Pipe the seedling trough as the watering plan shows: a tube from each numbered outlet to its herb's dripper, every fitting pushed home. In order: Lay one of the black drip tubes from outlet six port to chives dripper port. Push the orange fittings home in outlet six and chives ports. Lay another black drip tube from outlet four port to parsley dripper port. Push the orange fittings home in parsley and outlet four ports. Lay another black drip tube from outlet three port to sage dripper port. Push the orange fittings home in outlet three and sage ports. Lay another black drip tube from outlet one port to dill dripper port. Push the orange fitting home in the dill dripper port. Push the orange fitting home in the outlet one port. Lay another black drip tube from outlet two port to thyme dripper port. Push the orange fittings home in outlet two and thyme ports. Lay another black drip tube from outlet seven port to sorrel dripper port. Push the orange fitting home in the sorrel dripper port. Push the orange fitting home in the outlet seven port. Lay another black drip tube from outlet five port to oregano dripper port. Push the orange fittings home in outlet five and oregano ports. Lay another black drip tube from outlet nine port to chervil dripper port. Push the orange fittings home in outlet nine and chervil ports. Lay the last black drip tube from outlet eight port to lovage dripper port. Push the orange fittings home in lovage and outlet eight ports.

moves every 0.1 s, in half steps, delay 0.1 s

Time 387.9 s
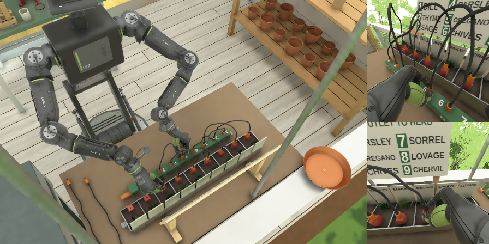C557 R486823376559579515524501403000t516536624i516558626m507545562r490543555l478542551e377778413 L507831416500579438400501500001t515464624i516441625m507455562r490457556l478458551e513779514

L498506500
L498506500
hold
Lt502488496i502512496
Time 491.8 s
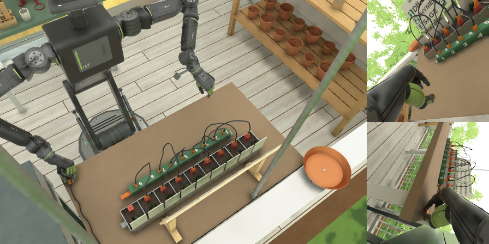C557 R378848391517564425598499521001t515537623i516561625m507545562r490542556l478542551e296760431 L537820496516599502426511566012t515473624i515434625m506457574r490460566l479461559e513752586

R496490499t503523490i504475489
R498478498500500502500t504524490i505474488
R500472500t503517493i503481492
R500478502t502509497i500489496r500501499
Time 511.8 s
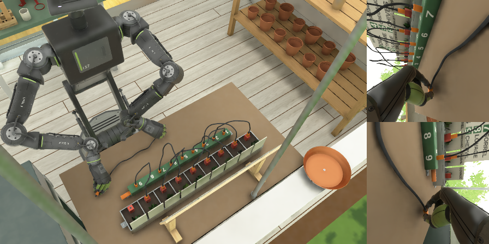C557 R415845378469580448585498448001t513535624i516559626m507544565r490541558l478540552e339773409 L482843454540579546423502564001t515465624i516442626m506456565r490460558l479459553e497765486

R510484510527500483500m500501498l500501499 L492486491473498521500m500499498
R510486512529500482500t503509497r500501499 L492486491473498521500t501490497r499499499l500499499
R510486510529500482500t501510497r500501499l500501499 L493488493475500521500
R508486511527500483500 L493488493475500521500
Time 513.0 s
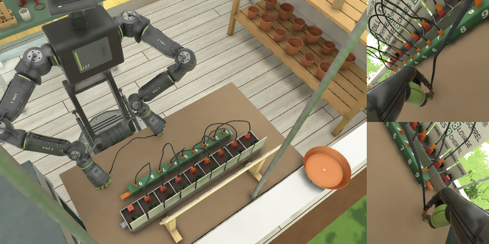C557 R420841384493599486585499447003t516534624i516558625m507545563r490542556l478542551e330767410 L477840448511599512423501563002t515466624i516442626m506455563r490457556l478458551e510761500

hold
hold
R506472501508508490500 L495482483487492504500e499490496
R510444500519516480500t501514496i501488496 L487464464476484511500t502485495i502514495
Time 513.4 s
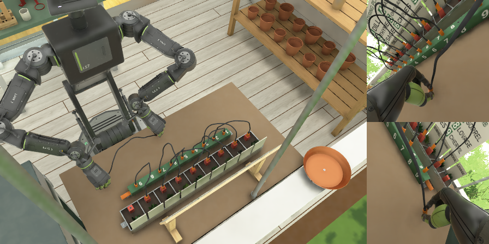C557 R420839384495599489583498445003t516534624i516558625m507545563r490542556l478542551e329766410 L476838447509599508421502561002t515466624i516442626m506455563r490457556l478458551e510761500

R510432500522520476500t502515496i502487496 L484456458472482513500i502515495
R509436502520520476500t502515495e482480503 L487458460472484513500t502484495
R511434502520520478500e482480503 L487460460470484514500m500500499
R513434502522520478500i502486495e486482503 L486460458470482514500i503516494
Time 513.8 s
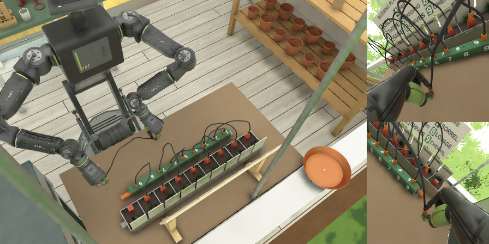C557 R423825384513599505573494432002t516535624i517559626m507545563r490542556l478542551e325762411 L472829436499599487414506550001t515465624i516442626m506455563r490457556l478458551e510760500

R514440497522520478500t501513496 L484462458472482513500
R517446493520520476500r499501500 L484464456472482513500
R527454479520520476500 L483466452472484513500
R540462462520518478500 L483470450472484513500
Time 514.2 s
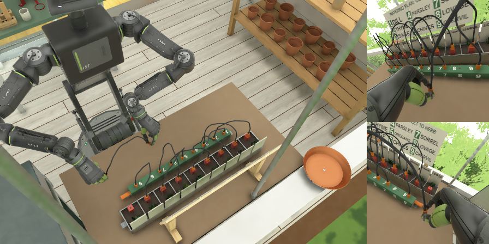C557 R428813382531593517561494421002t515535624i517559626m507545563r490543556l478542551e323760411 L468821425492594466407505537001t515465624i517442626m506455562r490457556l478458551e508762497

R557478443519516480500 L481476451474484513500e480510477
R566494427517516481500 L481480451477486510500
R567502423515516483500t503515495i502484494 L485484452477488510500
R566504425513516483500t503518493i503481492 L489492453479488510500
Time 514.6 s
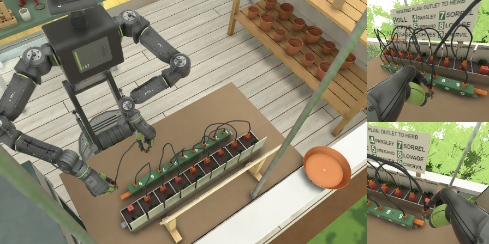C557 R442811367547585525550498413002t515535624i517558626m507545563r489543556l478542551e337763408 L464817413488585449403502526001t515465624i517442626m506455562r490457556l478458551e503765492

R556510437512514486500t503521492i503479491e576520492 L495504450483490507500
R540520452508510490500t503524490i503476489e568520496 L500514447487492504500
R525524469t504526489i502473487e547520502 L511528447490496502500t502483495i502517494e473536487
R514526485500502498500t507528488i503471485e531518502 L521540447496498501500t502480493i503520492e472542491
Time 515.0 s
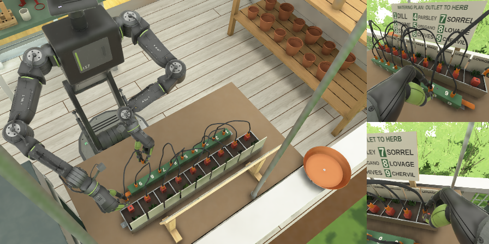C557 R452815355555579528544501410000t512536624i517558626m507545563r489543556l478542551e351767407 L464820400488579440402500520001t515465624i516442626m506455562r490457556l478458551e497770488

R507528495t508525490i504474488 L526548451t503478491i504523490e472536489
R506526497t507517494i503483493m500500499r500500499 L527546457t503475490i504526489e473522487
R504516499t506513496i502487495 L518528476t503473488i504529486
Lt503471487i506531485
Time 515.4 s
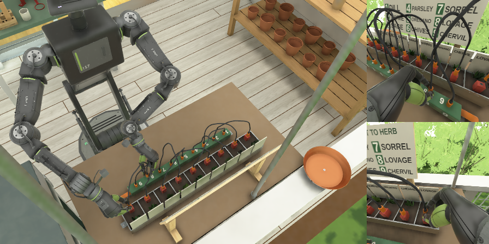C557 R453820353555579527543501410002t515535624i516558625m507545562r490543556l478542551e354770407 L469829390488579440402500519001t516464624i516442626m506455562r490457556l478458551e492776486

Lt503473489i505528487
R499496504498500500500t501514495 L501496504t502482493i503520492
Lt502486495i502516494
hold
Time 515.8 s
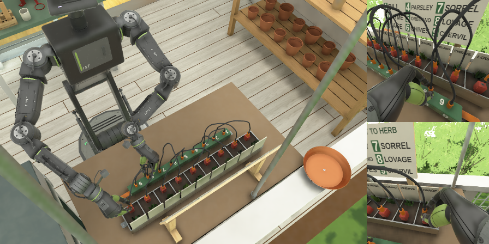C557 R453820353555579527543500410002t517535624i516558625m507545562r490543555l478542551e354770407 L469829390488579439402500519001t515465624i517442626m506455562r490457556l478458551e492776486

hold
hold
hold
hold
R501506504492500501500 L499506504506500497500
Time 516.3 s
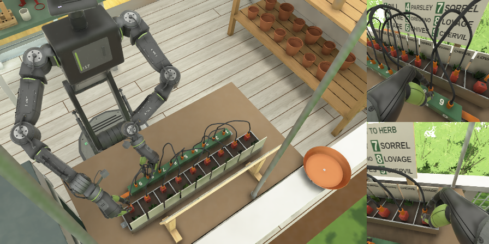C557 R453821353555579527543500410002t517535624i516558625m507545562r490543555l478542551e354770407 L469829390488579440402500519001t516465624i516442626m506455562r490457556l478458551e492776486

R499514506487500504500 L499516504509500494500
R499514506t499514495m500500501 L499514504
R501506504 L499508504
R501504504 L501504504
